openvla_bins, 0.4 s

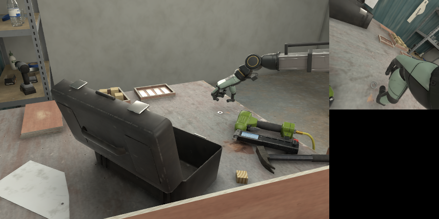R 277 -36 1259, -8 89 45, -99 -10 2, 21, tips 17 22 107, 17 72 107, 6 44 74, -10 40 66. Camera 578, 0 -90 -44

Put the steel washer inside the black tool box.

124 154 137 126 133 117 57 128 128 128 128 128 128 128 128 128 128 128 128
